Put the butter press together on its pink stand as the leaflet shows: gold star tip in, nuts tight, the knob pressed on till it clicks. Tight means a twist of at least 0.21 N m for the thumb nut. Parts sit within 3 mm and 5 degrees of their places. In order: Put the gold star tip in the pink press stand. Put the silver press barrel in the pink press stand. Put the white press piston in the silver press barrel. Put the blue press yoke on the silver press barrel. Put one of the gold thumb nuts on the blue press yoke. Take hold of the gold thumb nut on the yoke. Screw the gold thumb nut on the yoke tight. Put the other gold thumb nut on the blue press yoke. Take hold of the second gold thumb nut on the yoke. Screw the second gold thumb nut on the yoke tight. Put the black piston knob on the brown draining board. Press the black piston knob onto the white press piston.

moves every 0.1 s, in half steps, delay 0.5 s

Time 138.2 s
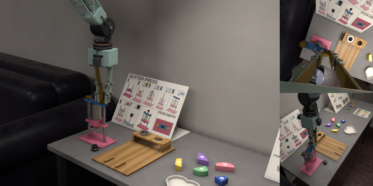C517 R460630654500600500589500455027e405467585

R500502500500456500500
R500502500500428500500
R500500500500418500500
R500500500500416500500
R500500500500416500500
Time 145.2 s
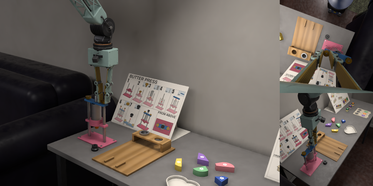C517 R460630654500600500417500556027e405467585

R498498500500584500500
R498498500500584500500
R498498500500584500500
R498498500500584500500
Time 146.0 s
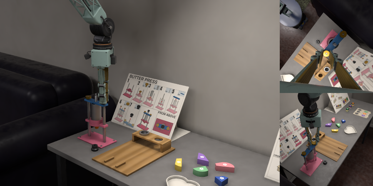C517 R460630654501600500523500597027e405467585

R498498500500584500500
R498498500500584500500
R498498500500582500500
R498498502500582500500
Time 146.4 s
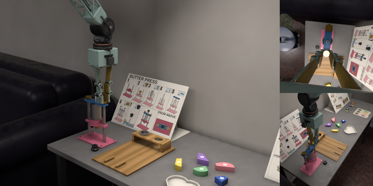C517 R460630654500600499574500567027e405467585

R500498502500584500500
R500498500500566498500
R500498500500534498500
hold
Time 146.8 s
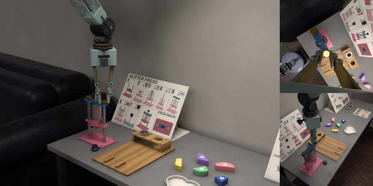C517 R460630654500600499600500505027e405468585

hold
R500498502500500500510
hold
hold
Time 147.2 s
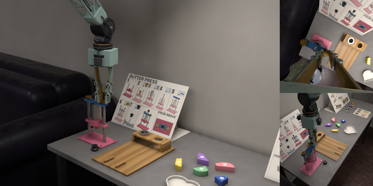C517 R460630654500600499590500456027e405468585

hold
hold
hold
R500502498500494500500
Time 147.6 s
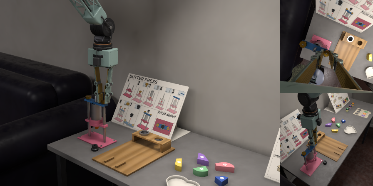C517 R460630654500600499589500454027e405468585

R500502498500466500500
R500502500500436500500
R500500500500418500500
R500500500500416500500
R500500500500416500500
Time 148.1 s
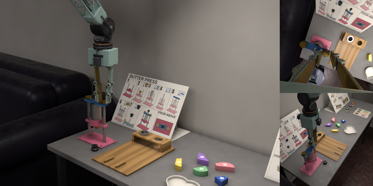C517 R460630654500600499589500455037e405468585

R500500500500416500500
R500500500500416500500
R500498500500416500500
R500500500500416502500
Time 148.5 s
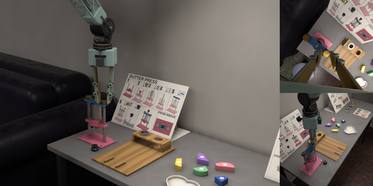C517 R460631654500600499600500499037e405467585

R500500500500418502500
R500500500500418500500
R500500500500416500500
R500500500500416500500
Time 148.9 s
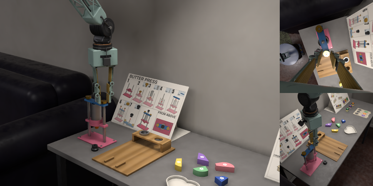C517 R460630654501600500587500549037e405467585

R500502500498418500500
R498500500500418500500
R500500500500416500500
R502500498500416500500
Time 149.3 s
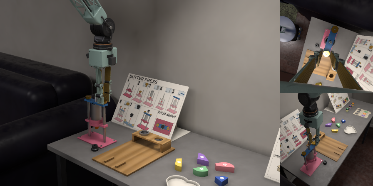C517 R460630654500600500537500593037e405467585

R500500500500418500500
R500500500500418500500
R500498500500416500500
R500500500500416500500
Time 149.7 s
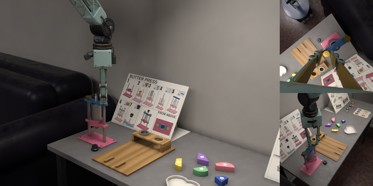C517 R460630654500600500485500599037e405467585

R500500500498416500500
R500500500498416500500
R500500500500416500500
R500500500500418500500
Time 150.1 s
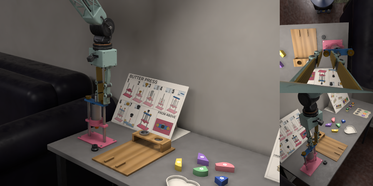C517 R460630654500600500432500573037e405467585

R500500500500418500500
R500500502500418500500
R500500500500416500500
R500500500500416500500
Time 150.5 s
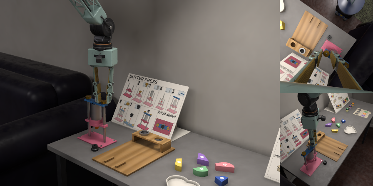C517 R460630654500600499401500513037e405467585

R500500500500416500500
R500500500500418500500
R500500500500418500500
R500500500500416500500
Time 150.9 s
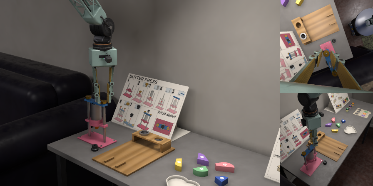C517 R460630654500600500408500462037e405467585

R500500500498416500500
R500500500498416500500
R500500500500418502500
R500500498500438502500
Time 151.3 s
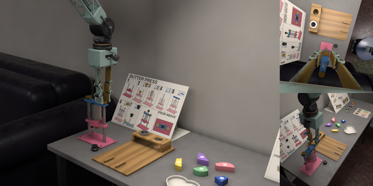C517 R460630654501600500446500416037e405467585

R500500500500470500500
hold
R500500500
hold
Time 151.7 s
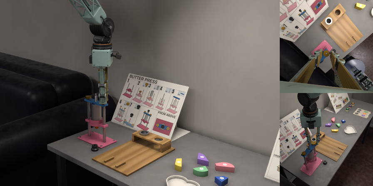C517 R460630654501600499504499400037e404467585

hold
hold
R500502500
hold
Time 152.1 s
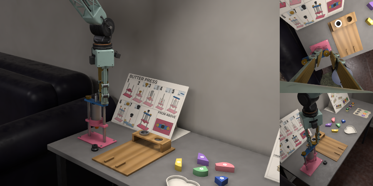C517 R460630654500600499532499405037e405467585

hold
hold
R500500500500500500463
hold
hold
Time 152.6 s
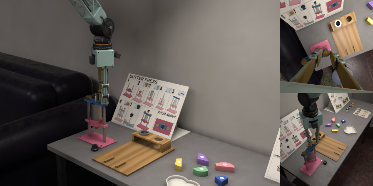C517 R460631654500600499531499405037e405467585

hold
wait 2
R500500500500508500500
R500500500500538500500
R500500500500568500500
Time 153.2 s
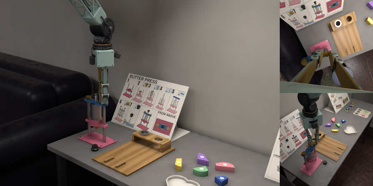C517 R460631654500600499531499405027e405468585

R500500500500584500500
R500500500500586500500
R500500500500586500500
R500500500500586500500
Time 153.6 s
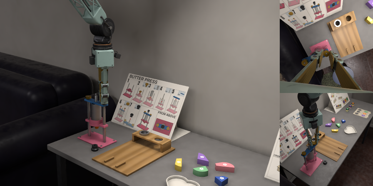C517 R460631654500600499527499404027e405468585

R500500500500586498500
R500500500500586498500
R500500500500588500500
R500500498502586500500
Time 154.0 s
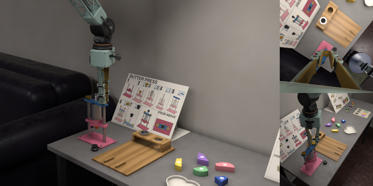C517 R460631654500600499468499405027e405468585

R500500498502586500500
R500498498500586500500
R500498498500588500500
R500498498500588500500
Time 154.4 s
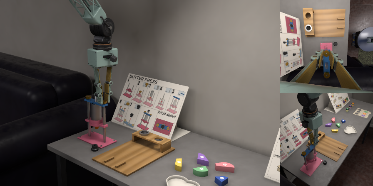C517 R460631654500600499414500449027e405468585

R500498498500586500500
R500498498500586500500
R500498498500586500500
R498498498500586500500
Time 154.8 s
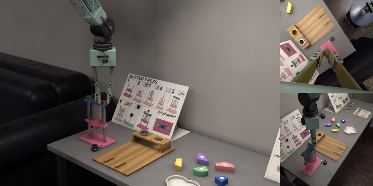C517 R460631654500600500400500500027e405467585

R498498500500586500500
R498498500500586500500
R500498498500588500500
R500498498500588500500
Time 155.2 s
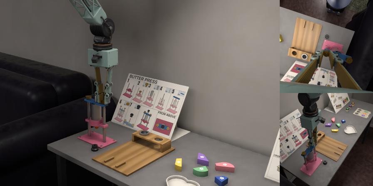C517 R460631654500600500419500559027e405467585

R498498500500586500500
R498498500500586500500
R498498500500586500500
R498498500500586500500
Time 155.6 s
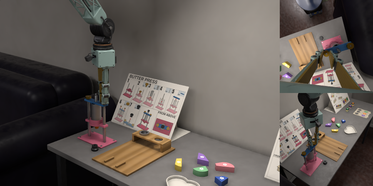C517 R460631654500600500477500597027e405468585

R498498500500586500500
R498498500500586500500
R498498500500580500500
R498498500500570500500
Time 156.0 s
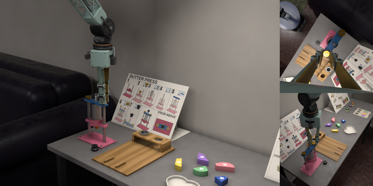C517 R460631654500600500531500595027e405468585

R498498500500562500500
R498498500500558500500
R498498500500546500500
R498498500500526500500
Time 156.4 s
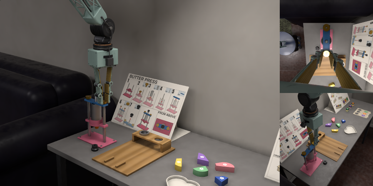C517 R460631654500600500580500560027e405468585

hold
hold
R500498500500512500500
R500498500500524500500
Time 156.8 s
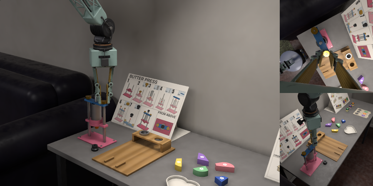C517 R460631654500600500598500518027e405468585

R500498500500530500500
R500498500500530500500
R500498500500528500500
R500498500500524500500
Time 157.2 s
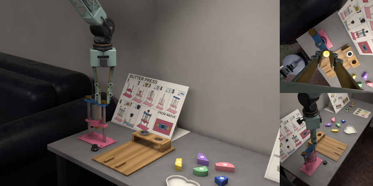C517 R460631654500600500599500514027e405468585

hold
hold
R500498500500502500500
hold
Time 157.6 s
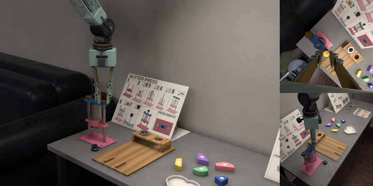C517 R460631654500600499600500493029e405468585

R500498500500502500521
hold
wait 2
R500500500
R500486500
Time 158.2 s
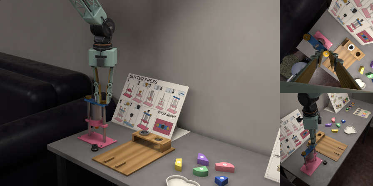C517 R460631654500600499599500487029e405468585

R498470500
R497448496504500499500
R495440491508500499500
R485464468518500497500
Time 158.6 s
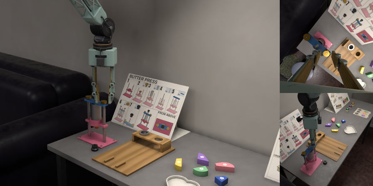C517 R460631654500600499599500486050e405468585

R477500449528502496500
R474524441532502496500
R476526445530502496500
R480526456524502497500
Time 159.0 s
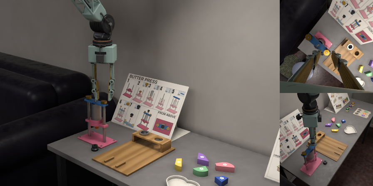C517 R459625654500600500599500486050e403464583

R487524465518502497500
R491520477514500498500
R492520483510500501500
R494518487508500501500
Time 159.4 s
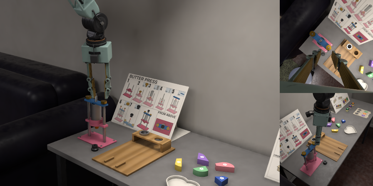C517 R456622645504598517599499486050e400453571

R494516489508500501500
R495516491508500499500
R495516491508500499500
R497516490508500499500
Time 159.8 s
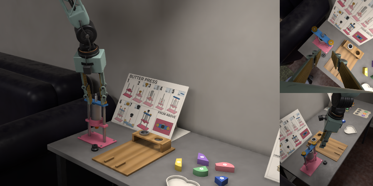C517 R452627638507595531599498484050e401449564

R497516490508500499500
R497518492508500499500
R495520493510500499500
R497524492512500498500
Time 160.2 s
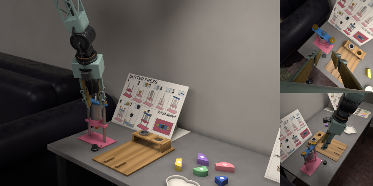C517 R451631636508593537599498484050e403450563

R497528492514500498500
R497536494516500498500
R497544494520500497500
R499554494526502496500
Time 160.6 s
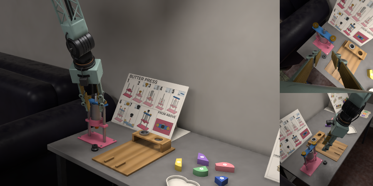C517 R450635634509590542599498483050e407452563

R499566496532502496500
R500574498534502495500
R500572500534500495500
R500568500534500495500
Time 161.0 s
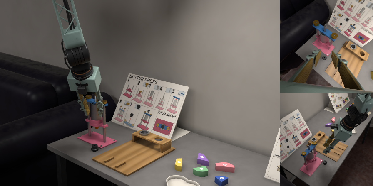C517 R449641632510585551599498483050e414458564

R500564500534500495500
R498564500532500496500
R498556500528500496500
R498542502522500499500
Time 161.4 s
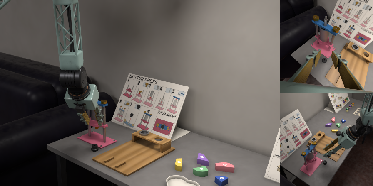C517 R449653632513575565598499481050e427472568

R498526502516500500500
hold
hold
hold
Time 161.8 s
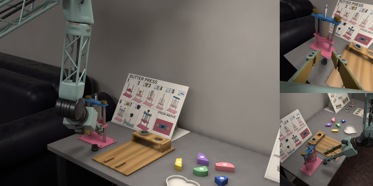C517 R450666632516560579598499481050e445498572

R498500500
hold
hold
hold
